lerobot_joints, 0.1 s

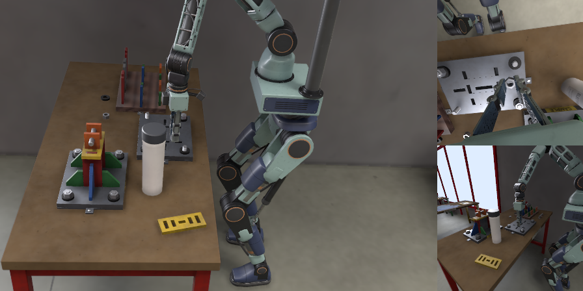R joints 2 41 36 120 -47 33 -120, 396 194 830, 1 -1 -100, -15 99 -1, 23. Torso joints 362. Base. Camera 456 1716 1839, -12 -82 -56, -99 8 10
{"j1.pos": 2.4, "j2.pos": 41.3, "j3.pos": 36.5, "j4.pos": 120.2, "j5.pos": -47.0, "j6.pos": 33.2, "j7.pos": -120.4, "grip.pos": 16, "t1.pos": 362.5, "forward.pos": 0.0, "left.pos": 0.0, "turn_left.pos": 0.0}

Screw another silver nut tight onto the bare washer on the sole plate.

{"j1.pos": 0.2, "j2.pos": 40.4, "j3.pos": 37.6, "j4.pos": 123.6, "j5.pos": -48.5, "j6.pos": 31.9, "j7.pos": -120.3, "grip.pos": 10, "t1.pos": 362.5, "forward.pos": 0.1, "left.pos": 0.1, "turn_left.pos": 0.0}
